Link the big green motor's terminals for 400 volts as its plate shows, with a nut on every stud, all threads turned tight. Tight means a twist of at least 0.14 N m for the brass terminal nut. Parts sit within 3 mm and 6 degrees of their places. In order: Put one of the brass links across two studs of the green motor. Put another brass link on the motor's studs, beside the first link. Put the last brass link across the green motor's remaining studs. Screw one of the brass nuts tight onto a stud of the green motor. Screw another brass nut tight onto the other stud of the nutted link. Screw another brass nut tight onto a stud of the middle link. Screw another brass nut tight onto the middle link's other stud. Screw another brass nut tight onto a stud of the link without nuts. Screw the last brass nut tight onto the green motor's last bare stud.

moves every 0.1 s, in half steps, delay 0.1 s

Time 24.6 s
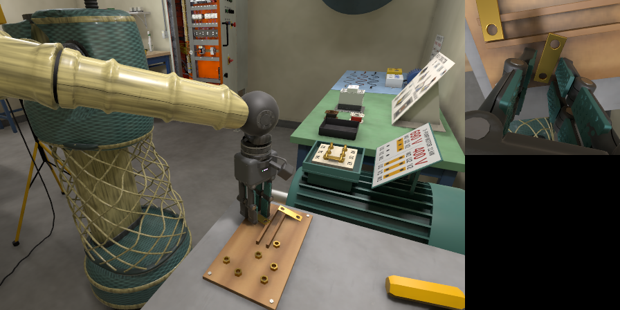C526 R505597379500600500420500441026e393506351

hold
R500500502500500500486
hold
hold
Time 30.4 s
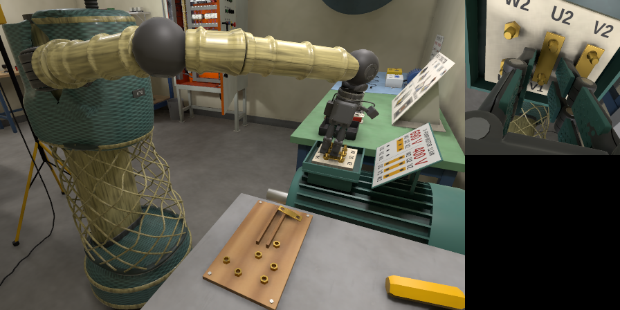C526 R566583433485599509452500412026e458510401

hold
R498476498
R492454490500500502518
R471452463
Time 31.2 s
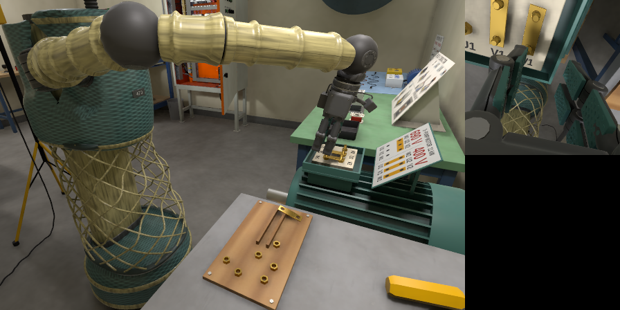C526 R554574418483598509452500412044e448504390

R438510419502502504500
R438520419502500504500e443512443
R437526421502500504500e441518445
R439530423502502506500
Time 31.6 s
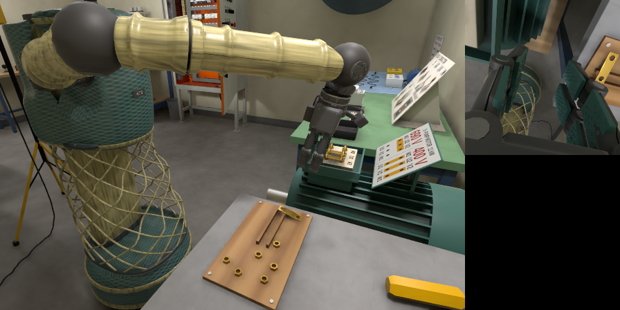C526 R539578398481598511451500413044e432505373

R441530425
R447530433502500504500
R453530441502500504500
R469528459500502504500
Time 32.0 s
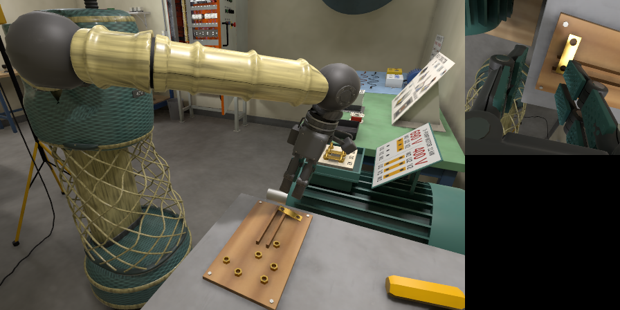C526 R527585383478597512450500413044e421508365

R482526478
R492518492500500502500
R496508498
hold
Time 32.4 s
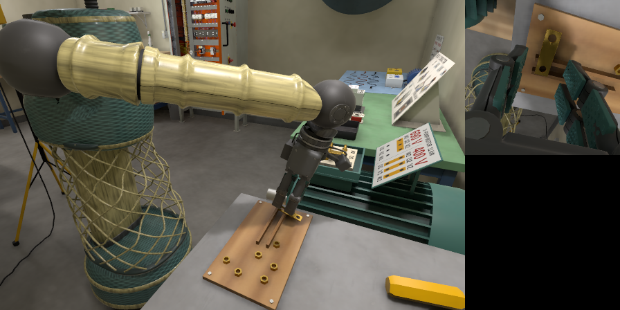C526 R524589379477596513450499413044e420510364

R500500500
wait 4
R500498502
hold
R500498502
hold
hold
R500510502500500500481
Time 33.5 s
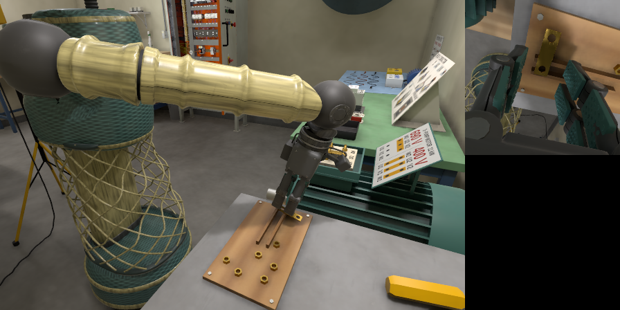C526 R524589379477597512450499413044e420510364

R500520502500498500500
R500526500
R500524500
R498516500
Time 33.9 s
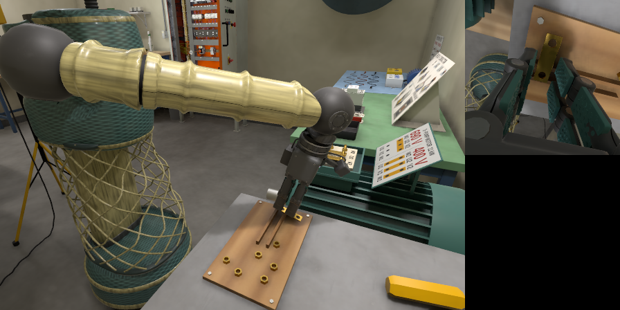C526 R524593379477596512451499413025e420512364

R500506502
hold
R500500502500500500486
hold
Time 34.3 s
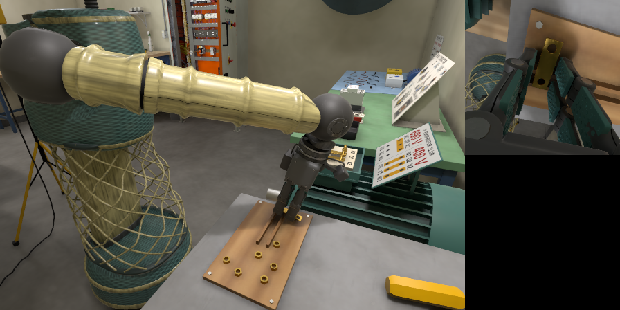C526 R524595379477596512451499413025e420513364

hold
hold
hold
hold
R504476504500500498490
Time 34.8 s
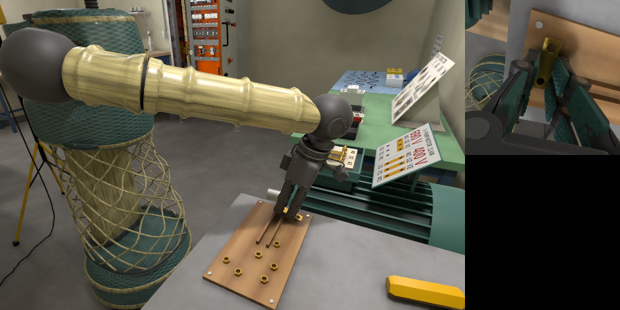C526 R524595379477596512451499413018e420513364

R510452514
R527446539498500496500
R549452565496500494500
R561460577496500494500e549484537
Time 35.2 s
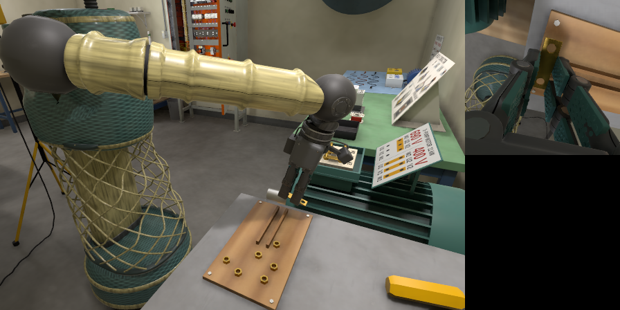C526 R530585387480597511451500413017e424507367

R560466581496500494500e549490539
R558470581496498492500
R560470581496498490500
R562472581494500490500
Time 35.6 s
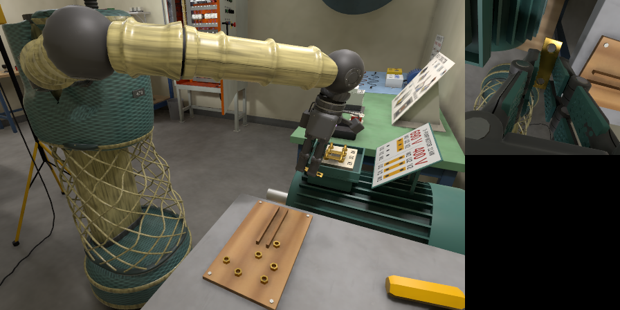C526 R543578405485599508451500413017e435505376

R562474583494500492500
R562480583496500492500
R562486583496500490500
R560492581496500490500
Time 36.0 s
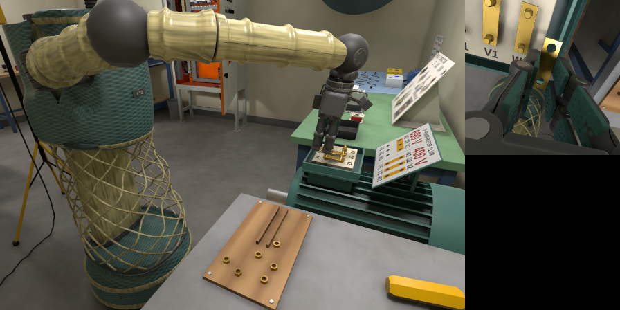C526 R558574423491600505451500413017e447502389

R559494577496500492500
R553500567496498492500
R543506557496498492500
R527512539496500492500
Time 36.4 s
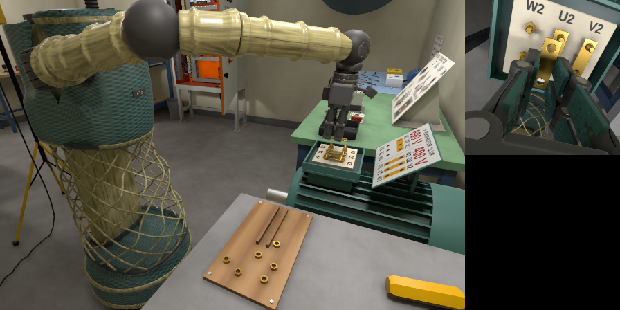C526 R569574438496600502452500412017e457502402

R516518520496500492500
R506518508
R502514502
R500510500
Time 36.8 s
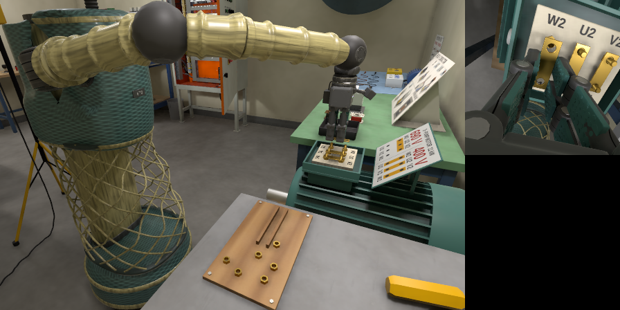C526 R571577441500600500452500412017e458503403

R500506500
hold
hold
R500500502
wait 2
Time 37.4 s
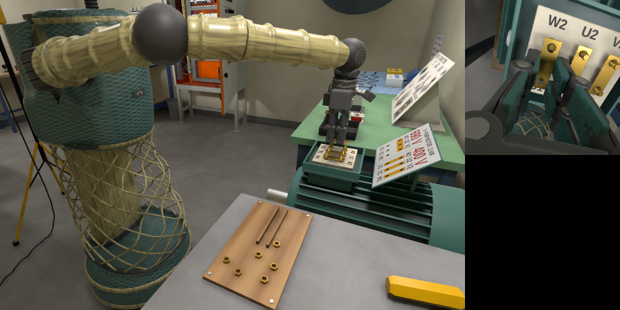C526 R572578441500600500452500412017e459504403

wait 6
R498502500
R496504498
R498504498
R498504500
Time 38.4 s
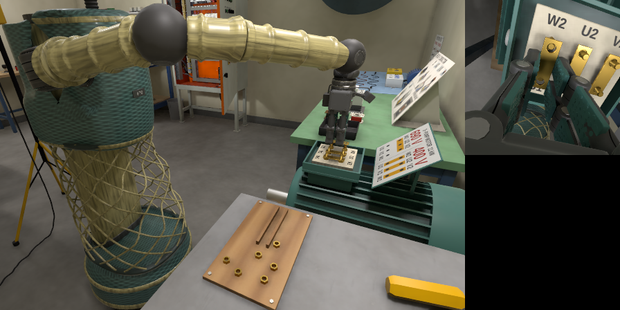C526 R571579441500600500452500412017e458504403

R500504502
R500504500
R500504500
R500504500
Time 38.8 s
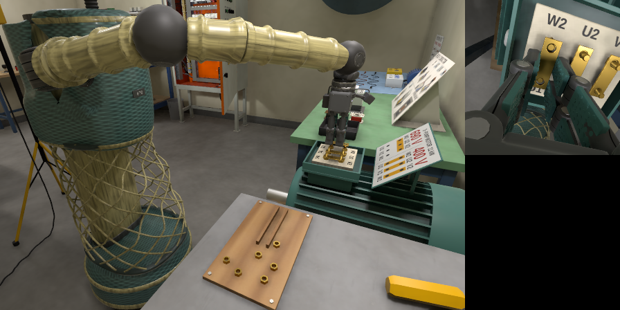C526 R571580441500600500452500412017e458505403

hold
hold
hold
R500510502
R500518502
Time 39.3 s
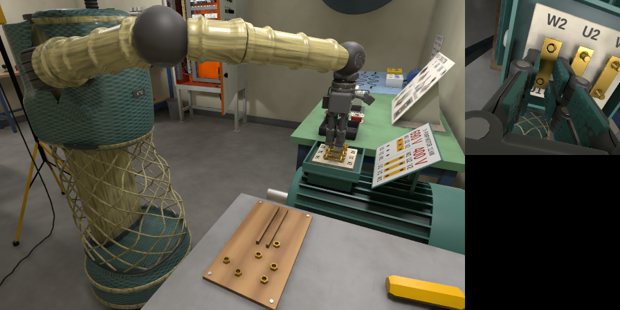C526 R571581441500600500452500412017e458505403

R500514500
R500504500500500500510
R498500500500500500509
hold
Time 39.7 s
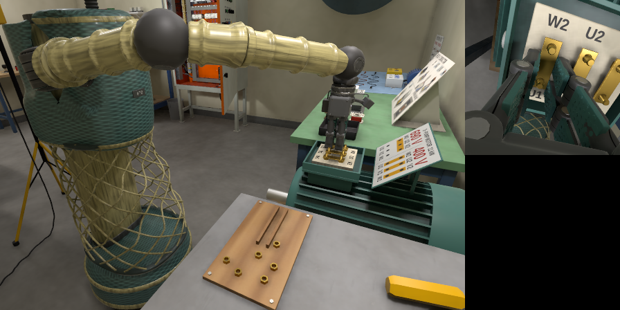C526 R571583441500600500452500412020e459506403

hold
hold
hold
R498474498
R492452490500498500508
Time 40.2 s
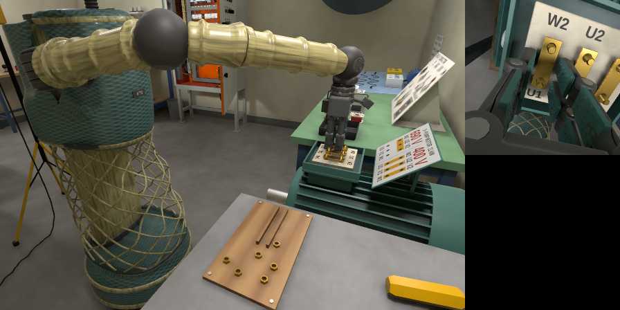C526 R571583441500600500452500412027e459506403

R471454463500494500500
R449470435500490500500
R440484417500488500500e437490423
R436496415500488500500
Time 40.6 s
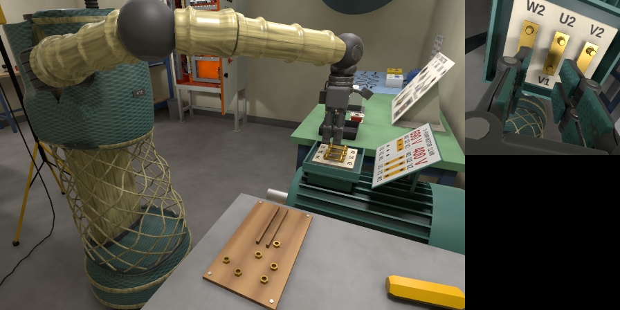C526 R565574433500600500456500410035e452501395

R436502417500486502500
R436504419500486502500
R438508417500486502500
R438510417502486502500
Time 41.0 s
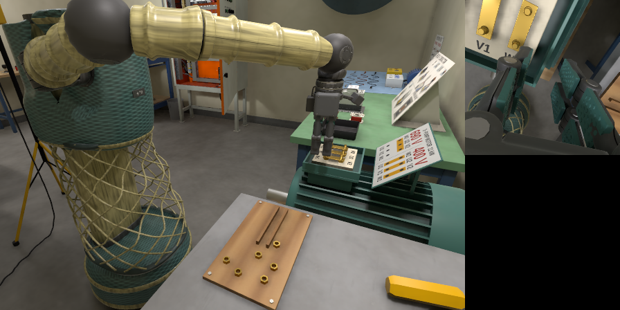C526 R549575412501600499467500406035e433500376

R438512417502486502500
R438514419500486500500
R436516419500484500500
R436514419500484502500e431516455
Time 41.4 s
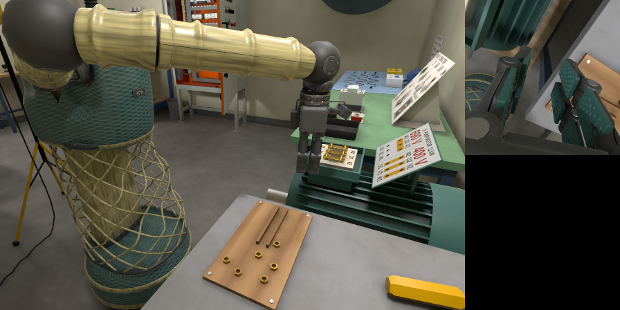C526 R535578394501600500478500403035e417501364

R438514417500486502500e433516459
R438516419500486502500e433514463
R438514419500484500500e431512465
R438514419500484500500e431516467
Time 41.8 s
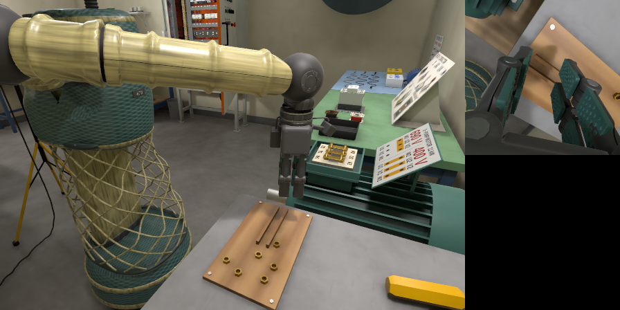C526 R521581375500600500489500401035e401505355

R438512419498486500500
R438514419498486502500
R439514421500486502500
R439514423500486500500
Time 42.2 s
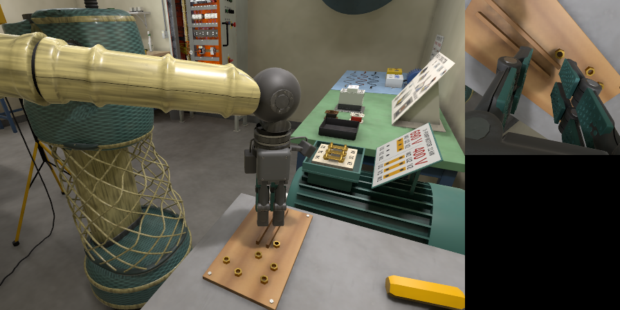C526 R507584357500600500501500400035e387508349

R445516429500488500500
R453516439500488500500
R469518459500488502500
R480520476498490502500
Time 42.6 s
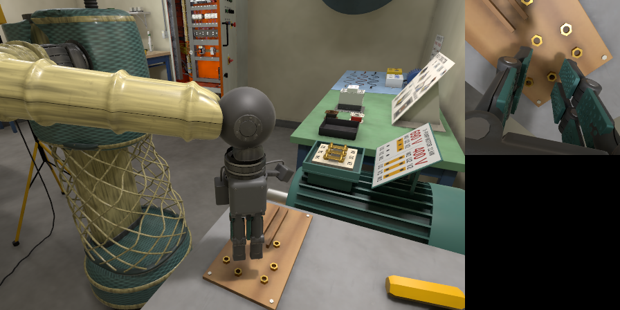C526 R497588343501600500510500400035e378510347

R490514490
R494506496
R498500498500500500500
hold
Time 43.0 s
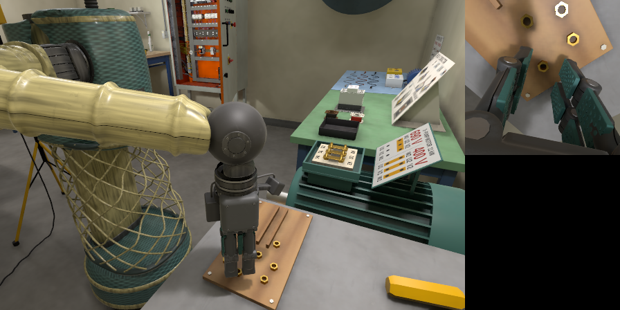C526 R493591339500600500514500401035e375511346

hold
hold
R502510502500502500484
R502522502500504500500
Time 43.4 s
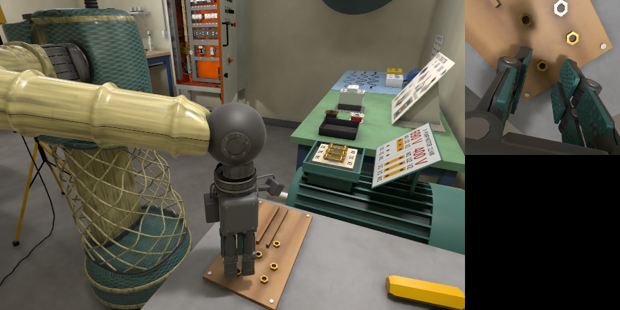C526 R494592339500600500513500401032e376511346

R502526502500504500500e502518498
R500524502e500518498
R500516500e500508500
hold
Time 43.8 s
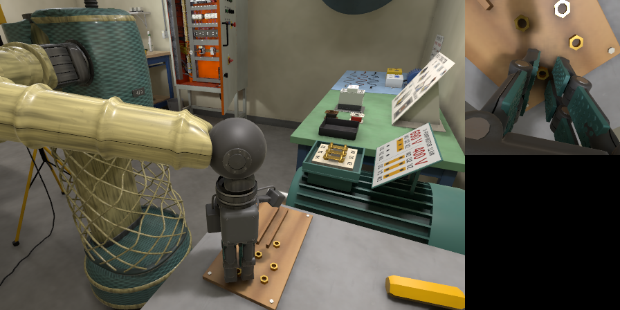C526 R494597339500600500512500401019e376514346

R500498502
hold
R500500502500500500482
hold
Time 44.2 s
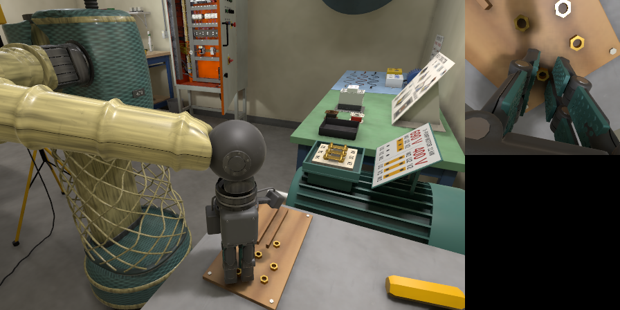C526 R494597339500600500512500401018e376514346

hold
hold
hold
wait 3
R504474506500492500500
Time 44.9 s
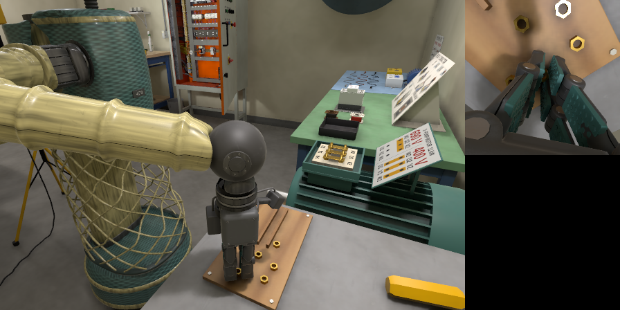C526 R494597339500600500512500401008e376514346

R514450518500480500500
R533448545500462500500
R553460571500444500500
R566470585498434500500
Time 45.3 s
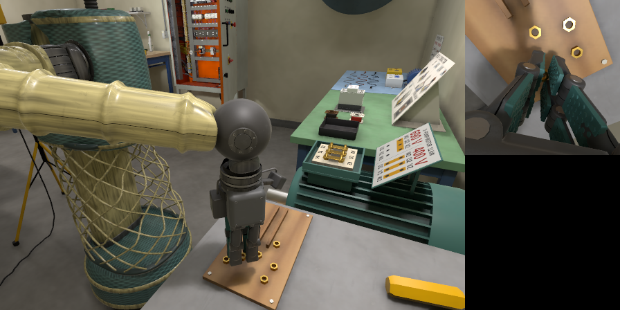C526 R499588346500600500533500406008e382510348

R566476585500430500500
R566476587500426500500
R566476587500424500500e572498525
R566476587500420500500
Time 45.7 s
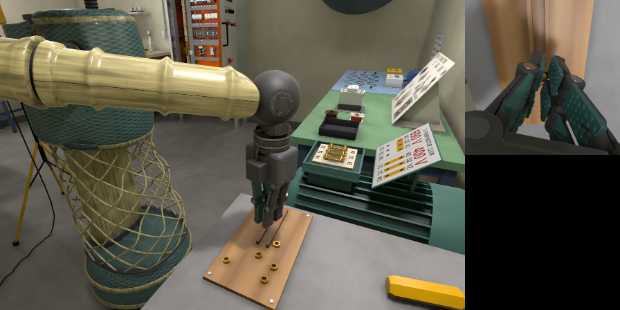C526 R514583365500600500578500437008e397508353

R564478585500418500500
R566478585500416500500
R566478585500416500500
R566478587500416500500
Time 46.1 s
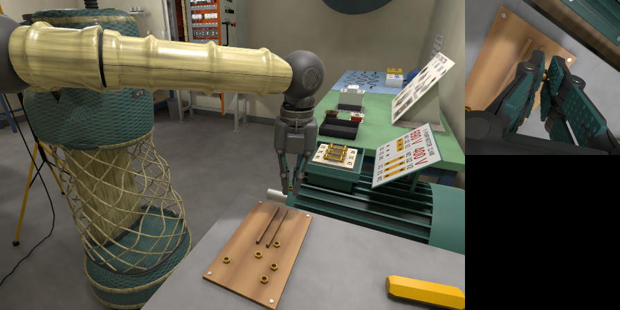C526 R528578384500600500600500496008e413506361

R564480587500416500500
R566482587500416500500e573506547
R566486587500420500500
R564490585500422500500
